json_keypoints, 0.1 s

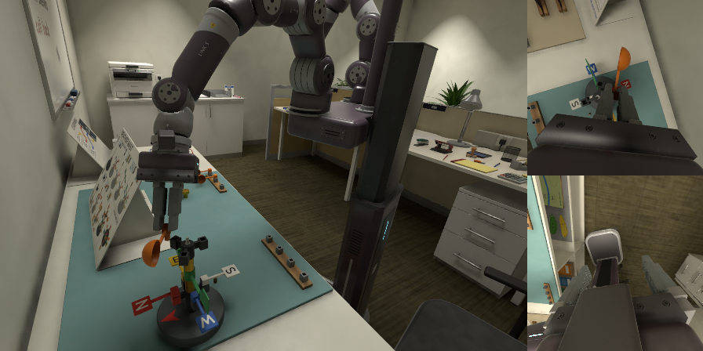R 304 -171 343, 0 0 -100, 0 -100 0, 94. L 14 700 256, -33 35 -88, 73 68 0, 14. Base. Camera -360 903 528, 58 -72 -39, -76 -65 6
{"right": {"points": [304.3, -170.5, 463.2, 304.2, -113.7, 343.1, 304.2, -227.7, 343.3]}, "left": {"points": [53.6, 657.5, 361.2, 26.7, 711.1, 255.9, 2.0, 688.2, 255.9]}, "base": [0.0, 0.0, 0.000]}

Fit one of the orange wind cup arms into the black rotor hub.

{"right": {"points": [304.3, -170.5, 463.2, 304.2, -113.6, 343.1, 304.2, -227.6, 343.3]}, "left": {"points": [50.0, 656.5, 360.8, 21.9, 709.0, 255.5, -0.3, 688.4, 255.6]}}
